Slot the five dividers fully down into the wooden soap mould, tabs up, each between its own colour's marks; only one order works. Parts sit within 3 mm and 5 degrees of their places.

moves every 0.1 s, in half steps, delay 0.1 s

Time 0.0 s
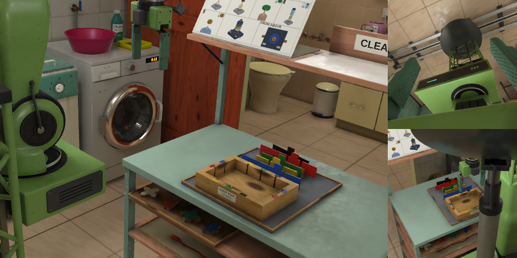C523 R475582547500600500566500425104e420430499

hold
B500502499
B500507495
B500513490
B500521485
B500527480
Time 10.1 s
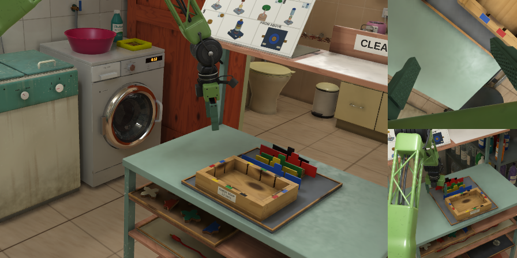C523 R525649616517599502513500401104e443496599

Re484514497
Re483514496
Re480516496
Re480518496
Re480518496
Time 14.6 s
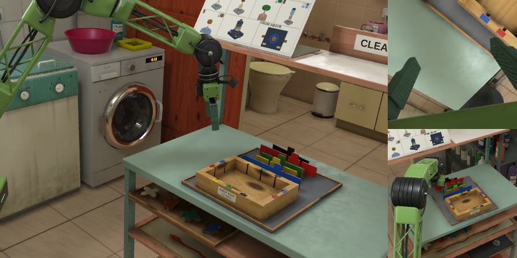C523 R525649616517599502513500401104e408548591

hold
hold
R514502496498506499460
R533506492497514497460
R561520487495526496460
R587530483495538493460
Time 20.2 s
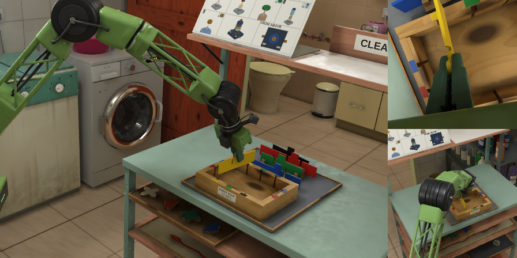C523 R546671585529592527570500428003e425559570

R494508498
hold
R500502500499500502500
hold
hold
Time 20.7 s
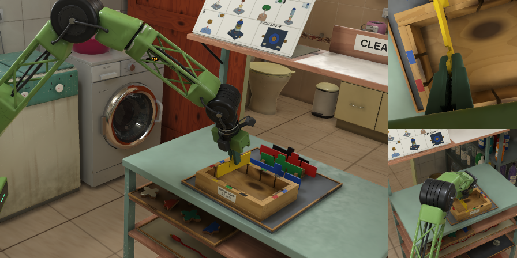C523 R545672585527592528572500431003e426559569

hold
R500504500
R500510500
R502512501
R502512501
R500512500
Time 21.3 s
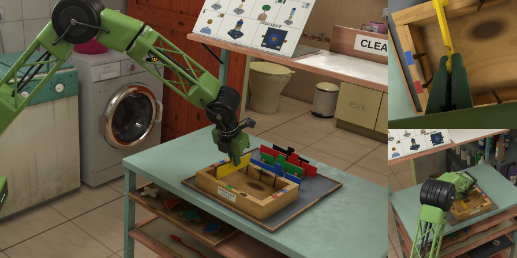C523 R545674585527592528572500431003e427560570

R500510500
R500510500
R500512500
R498512499
R498510499
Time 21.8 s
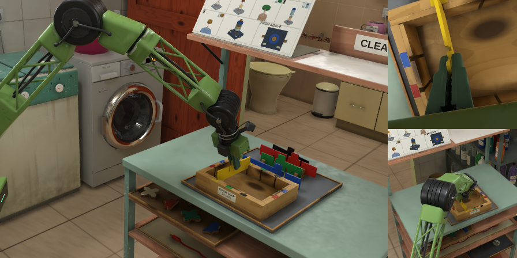C523 R545677585527592528572500431003e428561569

R500510500
R500512500
R500510500
R500510500
R500510500
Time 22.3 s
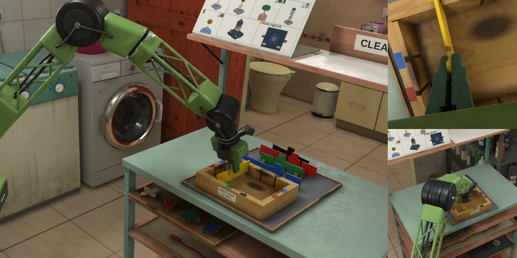C523 R545680585527592528572500431003e429562569

R500510500
R500510500
R500512500
R500512500
R500510500
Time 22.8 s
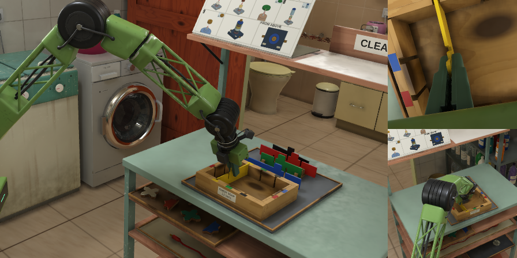C523 R545683585527592528572500431003e430563569

hold
hold
R500500500
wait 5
R500500500500500500510
R500500500500500500507
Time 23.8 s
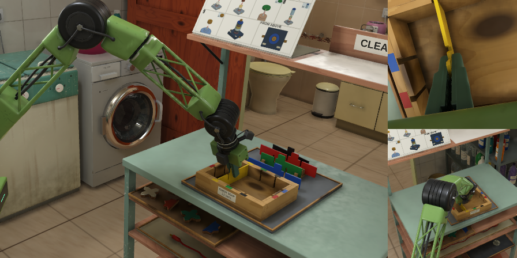C523 R545684585527592528572500431009e430563569

hold
hold
R500494500
R500480500
R502460501500498500500
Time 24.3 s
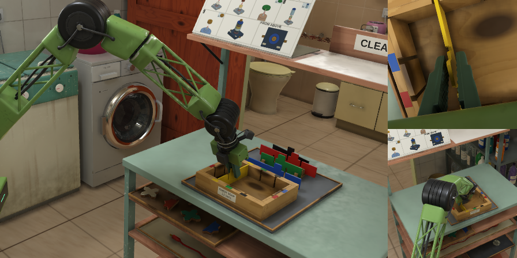C523 R545683585527592528572500431013e430563569

R504440501498496499500
R515438507493490496500
R533450520482476493500
R556472533471460491500
R575488544458446487500
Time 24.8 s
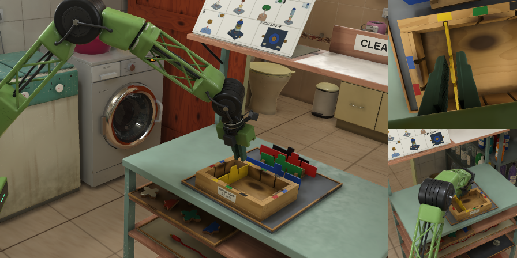C523 R552668589527594521583488446013e429562574

R592498553451432486500
R604502561443422490500
R611502562440420493500
R607502563442422500500
R599502557444428504500
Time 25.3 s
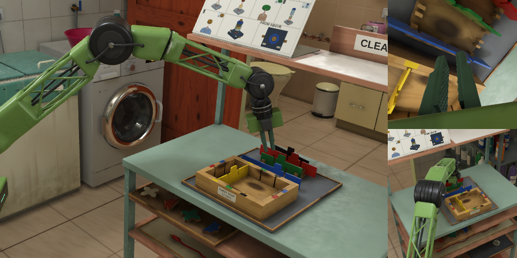C523 R577668603529596494595472516013e445578588

R589508550449436506500
R578512544457444507500
R562518533467456508500
R544524525475468507500
R525520514485482502500
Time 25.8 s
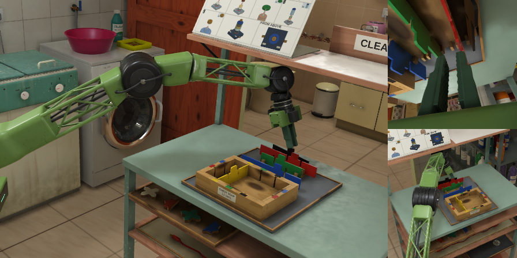C523 R597671615530591472573496568013e464608605

R509516505
R501506498
R501504498500500500500
hold
hold
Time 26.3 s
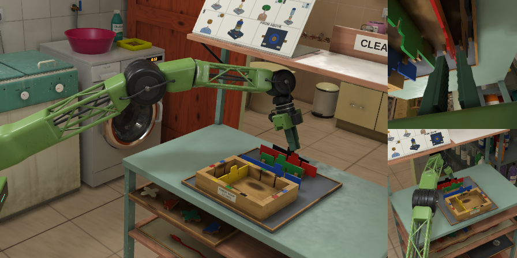C523 R599673616531590469570500572013e467614608

R501512498
R504526495500498500500
R508540491
R509544489
R508542491
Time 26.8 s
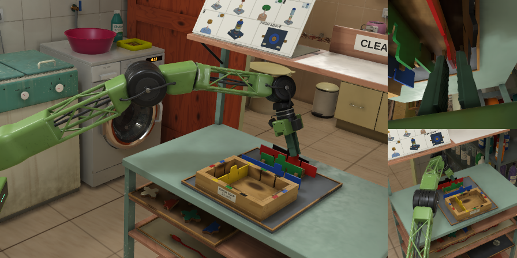C523 R601681614532590470569500572013e468617607

R505530494
R503514497
hold
hold
R500500500500500500487
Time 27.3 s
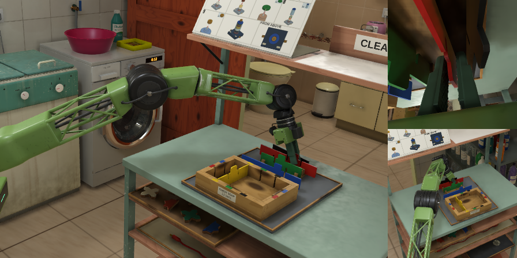C523 R601685614532590470569500572013e469618607

R500500500
hold
hold
hold
hold
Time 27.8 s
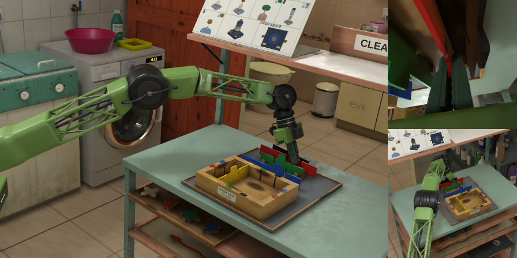C523 R601685614532590470569500572003e469618607

hold
hold
R500486500
R500468500
R498446499
R495436496
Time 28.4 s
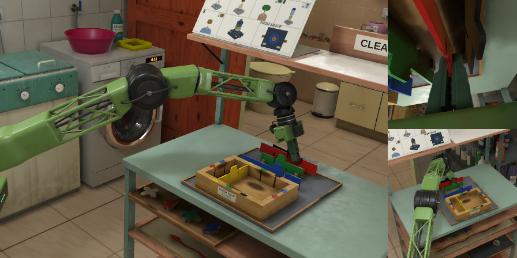C523 R601682614532590470569500572003e469617607

R485434484
R474444469
R460464452
R448486441
R437494429
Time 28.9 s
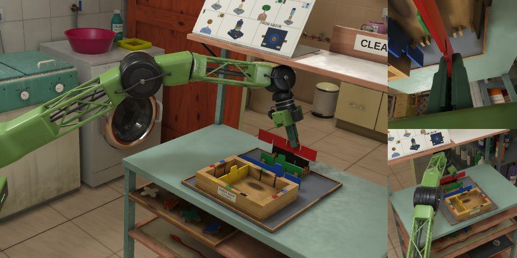C523 R596667607532590469569500573003e463605602

R432498420
R426498414
R423500412
R423498412
R426498414
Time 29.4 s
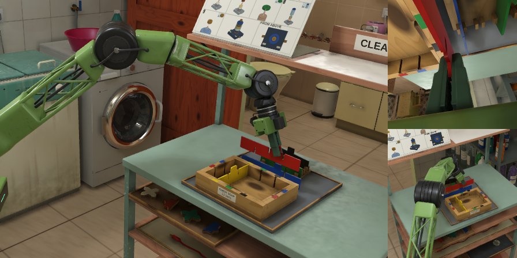C523 R577667585532590470569500573003e446580589

R433500421
R440500429
R449500443
R461498456
R477504472
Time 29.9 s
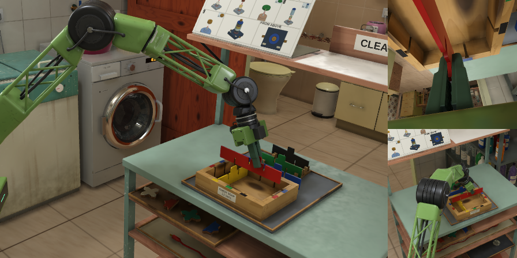C523 R559666563532590470569500573003e431564577

R488512484
R495520493
R498522499
R502520501
R502514501
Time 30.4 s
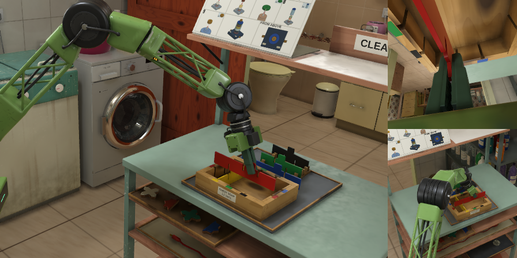C523 R556671560532590470569500572003e432564576

hold
hold
hold
R499502502
R499508502
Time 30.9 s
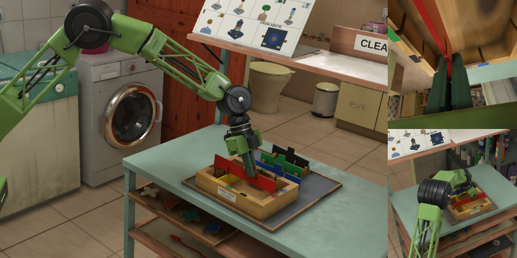C523 R556672560532590470569500572003e432565576

R499510502
R500512500
R500510500
R500510500
R500510500
